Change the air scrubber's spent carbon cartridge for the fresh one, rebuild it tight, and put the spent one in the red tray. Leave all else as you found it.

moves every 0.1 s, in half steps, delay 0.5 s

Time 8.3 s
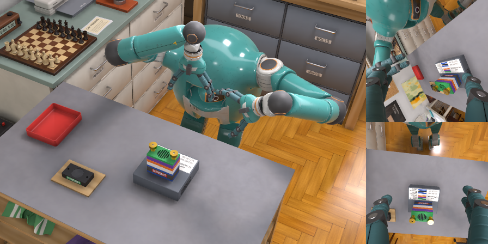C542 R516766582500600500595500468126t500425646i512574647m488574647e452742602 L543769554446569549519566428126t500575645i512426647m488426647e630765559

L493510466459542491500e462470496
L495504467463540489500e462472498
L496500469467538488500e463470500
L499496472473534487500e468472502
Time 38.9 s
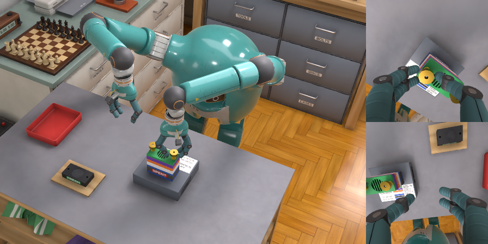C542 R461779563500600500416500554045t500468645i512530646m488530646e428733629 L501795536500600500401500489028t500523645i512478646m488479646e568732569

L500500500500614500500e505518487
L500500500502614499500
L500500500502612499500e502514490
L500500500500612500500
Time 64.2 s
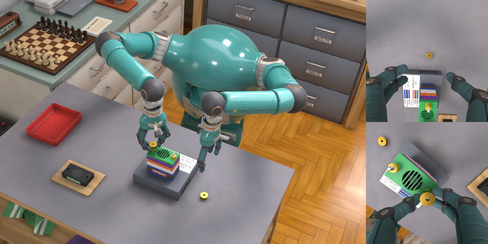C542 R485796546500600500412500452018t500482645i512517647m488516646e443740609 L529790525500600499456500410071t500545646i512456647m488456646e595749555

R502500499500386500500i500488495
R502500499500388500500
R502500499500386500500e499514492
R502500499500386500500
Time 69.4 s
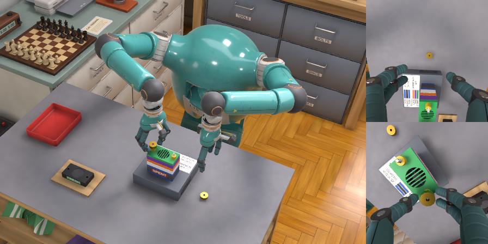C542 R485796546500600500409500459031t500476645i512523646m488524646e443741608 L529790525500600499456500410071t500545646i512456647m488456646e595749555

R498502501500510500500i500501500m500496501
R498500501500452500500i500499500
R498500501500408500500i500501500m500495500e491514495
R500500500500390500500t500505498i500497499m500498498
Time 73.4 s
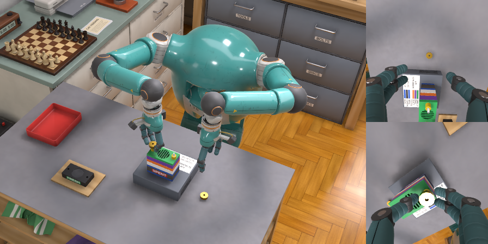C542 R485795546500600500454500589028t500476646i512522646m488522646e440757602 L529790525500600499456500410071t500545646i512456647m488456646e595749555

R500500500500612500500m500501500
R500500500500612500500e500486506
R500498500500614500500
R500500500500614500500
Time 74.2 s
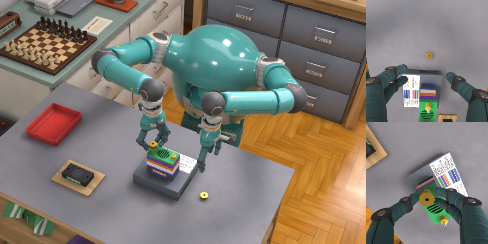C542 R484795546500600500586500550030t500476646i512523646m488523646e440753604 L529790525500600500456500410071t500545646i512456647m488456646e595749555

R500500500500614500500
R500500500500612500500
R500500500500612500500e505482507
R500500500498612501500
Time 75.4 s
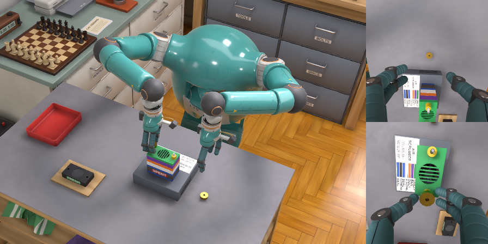C542 R485795546500600500451500413030t500476646i512523646m488524646e442743607 L529790525500600499456500410071t500545646i512456647m488456646e595749555

R500498500498614501500t500505500i500492500m500492500
R500500500499612498500i500490500m500489500e512478508
R500500500499584498500t500505500i500496500
R500500500500538500500t500501500i500501500m500495500
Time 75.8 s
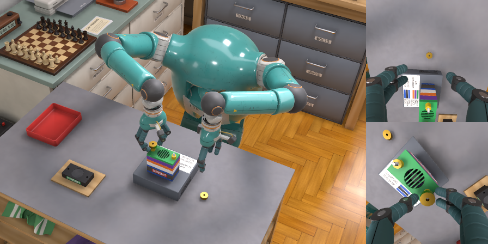C542 R485795546500600501403500478030t500476646i512523646m488524646e444739609 L529790525500600499456500410071t500545646i512456647m488456646e595749555

R503500501500480500500t500505498i500497499m500499499
R500500500500426500500t500511496i500492497m500495497
R500500500500396500500t500512496i500489497m500493497
R500500500501388502500e494516492
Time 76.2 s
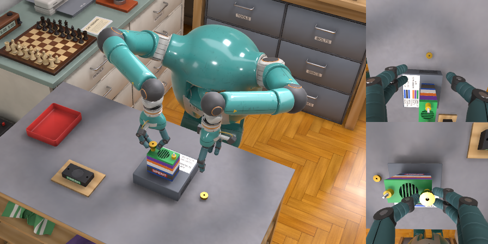C542 R484795546500600500414500551020t500479646i512517647m488516647e446735611 L529790525500600500456500410071t500545646i512456647m488456646e595749555

R499500498501388502500i500490497m500492497
R499500498500388500500
R499500498500386500500t500511496e491518495
R499500498500386500500t500513495i500489496m500491497
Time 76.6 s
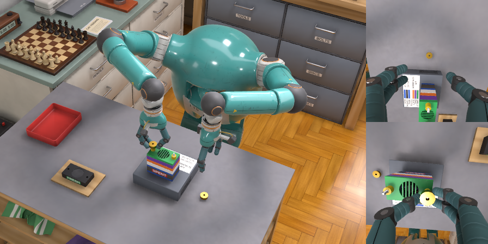C542 R485795546500600500402500522018t500481645i512517646m488516646e445736610 L529790525500600499456500410071t500545646i512456647m488456646e595749555

R501500497500388500500t500514494i500488495m500490496
R501500497500386500500t500515494i500487495m500489496e495514493
R502498499500388500500
R502500499500388500500
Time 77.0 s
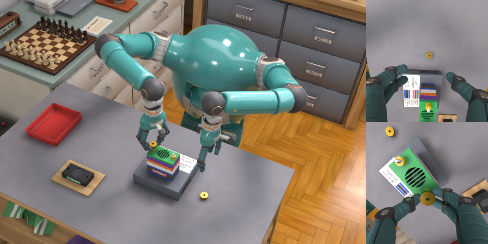C542 R485795546500600500418500443017t500482645i512517646m488515646e443741608 L529790525500600499456499410071t500545646i512456647m488456646e595749555

R502500499500386500500e499514492
R502498499501386502500
R502498499501386502500
R502500499500386500500e498514494
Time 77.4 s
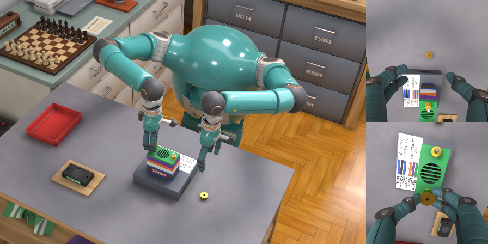C542 R484795546500600500488500401017t500482645i512516646m488515646e441744607 L529790525500600499456499410071t500545646i512456647m488456646e595749555

R503500501502386499500
R503498501500388500500
R503500501500386500500e498508496
R503500501500386500500
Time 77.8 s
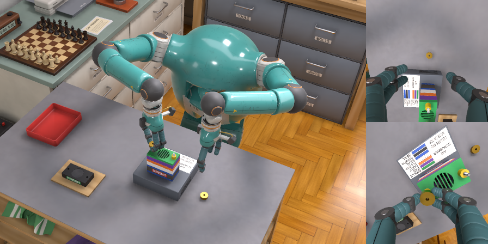C542 R484795546499600500565500424017t500482645i512516646m488515646e441747606 L529790525500600499456500410071t500545646i512456647m488456646e595749555

R501500502501386502500
R501500502503388501500
R501500502502388499500e500510496
R501500502500388500500
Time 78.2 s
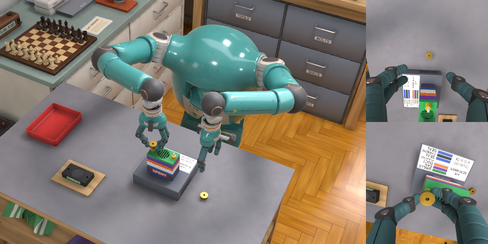C542 R484795546500600500600500497017t500482645i512516646m488515646e440751605 L529790525500600499456500410071t500545646i512456647m488456646e595749555

R501498502500386500500
R501500502500386500500e500508496
R501500502500386500500
R499500503500388500500
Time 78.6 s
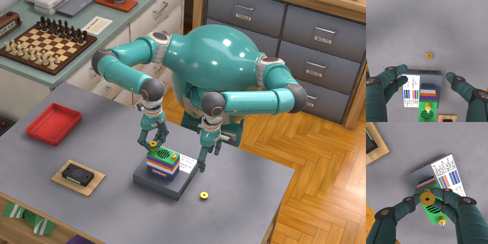C542 R484795546500600500569500572017t500482645i512516646m488515646e440754603 L529790525500600500456500410071t500545646i512456647m488456646e595749555

R498498501501416502500
R498496501501462502500
R500494500
Rt500514494i500489496m500492497
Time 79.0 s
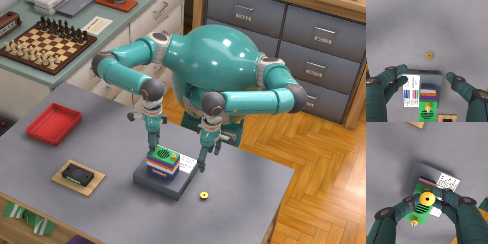C542 R485795546500600500492500600017t500482645i512516646m488515646e440756603 L529790525500600499456500410071t500545646i512456647m488456646e595749555

Rt500510496i500491497m500494498
hold
hold
R500492500
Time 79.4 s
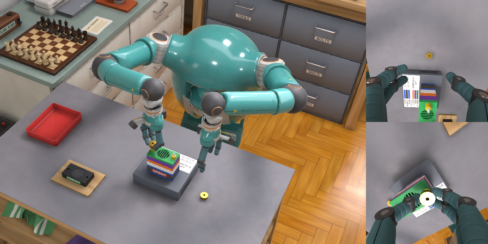C542 R485794546500600500447500585017t500482645i512516646m488515646e440758602 L529790525500600499456500410071t500545646i512456647m488456646e595749555

R500478500
R492470506500506500500e498482510
R477472514500518500500e484480519
R452484524500538500500
R424500536500560500500e441488550
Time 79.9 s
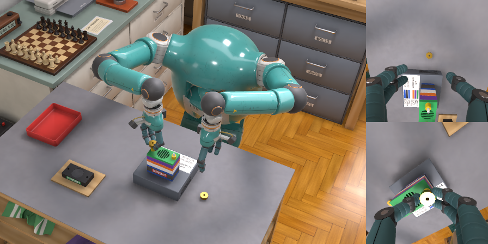C542 R485794546500600500447500585017t500481645i512516646m488515646e440757602 L529790525500600499456500410071t500545646i512456647m488456646e595749555

R411526541500566500500e429492564
R415552541500560500500e428510566
R438582532500542500500e441530550
R460606519500522500500t500512496e456542531
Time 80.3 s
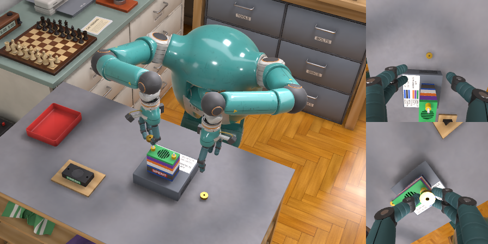C542 R481789548500600500455500589017t500481645i512516646m488515646e439754604 L529790525500600499456500410071t500545646i512456647m488456646e595749555

R476618510
R480620508t500512495i500490496m500493497
R486610508t500513495i500489496m500492497
R491588504t500514495m500491497
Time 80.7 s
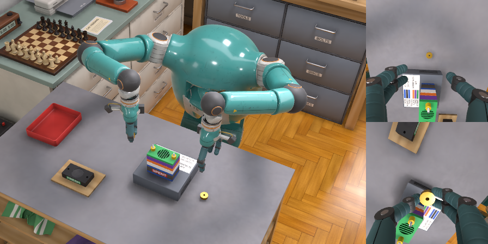C542 R464796556500600500498500600017t500481645i512516646m488515646e426754616 L529790525500600499456500410071t500545646i512456647m488456646e595749555

R496560502t500515494i500487495m500490496
R500536500
R500518500 L493500503
L480500508
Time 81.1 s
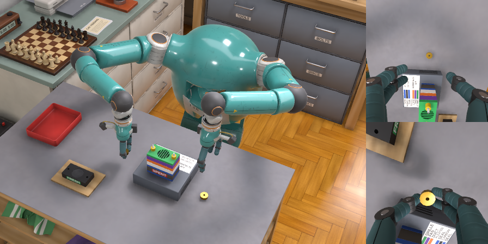C542 R458824559500600500504500600017t500482645i512516646m488515646e417767622 L529790525500600500456500410071t500545646i512456647m488456646e595749555

L456498518
L430498529
L411498537e424492510
L400496541e412490517
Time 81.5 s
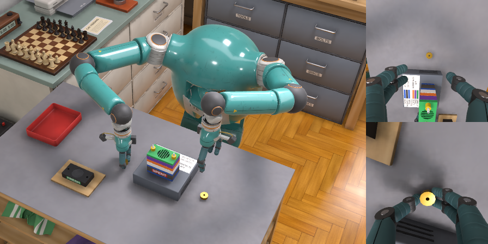C542 R458833559500600500504500600017t500482645i512516646m488515646e416771622 L529790525500600499456500410071t500545646i512456647m488456646e595749555

L398496542e407494521
L404496540e411496526
L426498530
L452498520
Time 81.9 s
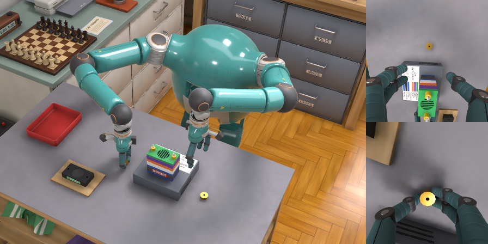C542 R458833559500600500504500600017t500482645i512516646m488515646e416771622 L518790530500600500456500410071t500545646i512456647m488456646e588749555

L476498510
L491500504
hold
hold
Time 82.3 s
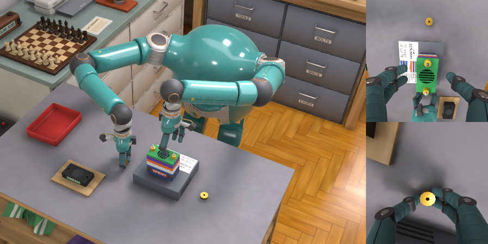C542 R458833560500600500504500600017t500482645i512516646m488515646e416771622 L497789539500600500456500410071t500545646i512456647m488456646e568747560

Rt500514495m500491497 L500502500
Rt500507498i500494498m500495499 L500512500
Rt500499500i500501500m500501500 L500528500
Rt500498500i500502500m500501500 L501556497
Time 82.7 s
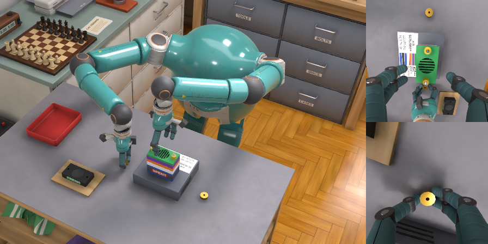C542 R458833560500600500504500600017t500482645i512516646m488515646e416771622 L492789541500600500456500410071t500545646i512456647m488456646e562747562

R500498500t500497500i500502500m500503500 L499578498e512530482
R500488500t500497500i500503500m500504500 L499580498
R500470500500502500500t500491500i500509500m500510500 L500570500t500497500i500504500m500504500
R500440500500504500500t500484500i500517500m500518500 L500550500t500496500i500503500m500503500
R500416500500510500500t500478500i500523500m500523500 L502532499t500497500i500503500m500503500
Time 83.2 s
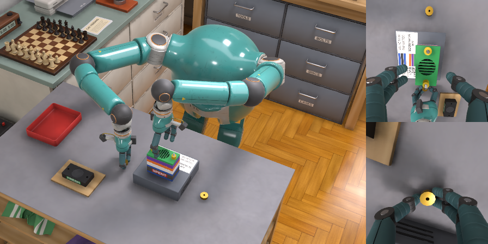C542 R458833560500600500504500600020t500480645i512518646m488516646e416771622 L492795541500600500456500410071t500545646i512456647m488456646e563751560

R499398507500524500500t500484500 L500516500t500495500i500504500m500504500
R498392512500538500500i500510500e508452508 Lt500489498i500509499m500509499
R496394512500544500500e509446511 Lt500501500i500501500m500501500
R496408512502542499500 Lt500504500i500498500m500498500
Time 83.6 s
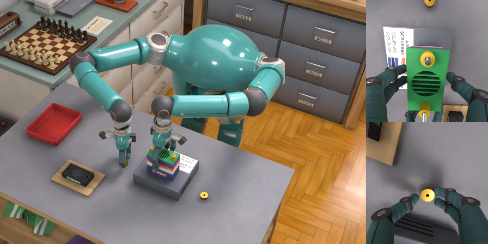C542 R458827560500600500505500600038t500471645i512526647m488526646e416769622 L492810541500600500456500410067t500543646i512458647m488458646e565757557

R498432510502532499500
R498460505500518500500
R499482503500508500500
Li500499500
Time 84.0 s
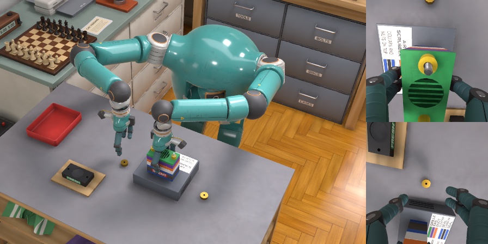C542 R457804561500600500529500596070t500456645i512543647m488543646e417759624 L492812541500600500456500410054t500535645i512464646m488464646e565758557

hold
hold
L502500499t500497500i500502500m500502500
Lt500491499i500507499m500507499
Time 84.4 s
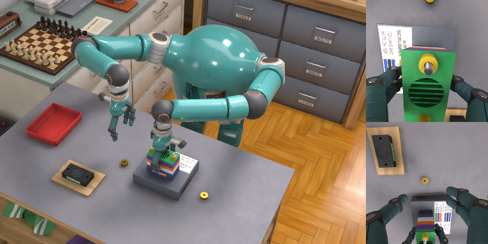C542 R457794563500600500544500590071t500455645i512543647m488543646e419755625 L492812541500600500456500410063t500541645i512461646m488461646e565758557

Lt500493500i500507500m500507500
Lt500498500i500502500m500502500
Lt500492499i500507500m500507500
Lt500482496i500513498m500513498
Lt500477493i500518496m500518496
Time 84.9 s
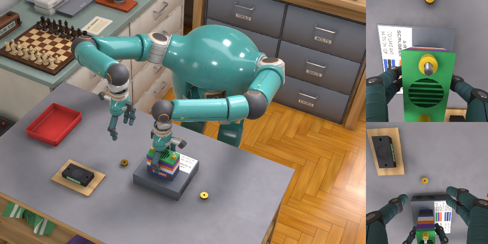C542 R457794563500600500544500590071t500455645i512543647m488543646e419755624 L492812541500600500456500410058t500538645i512462646m488463646e565758557

Lt500479494
Lt500476493i500520495m500520495
Lm500520496
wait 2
L500488500
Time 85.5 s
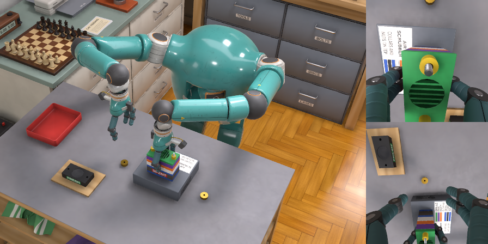C542 R457794563500600500544500590071t500455645i512543647m488543646e419755624 L492812541500600500456500410048t500532645i512467646m488467646e565758557

L500476500
L500458500
L500446500e496470512
L501438502e491464515
L501438502
L500440500
L500444500
L500454500
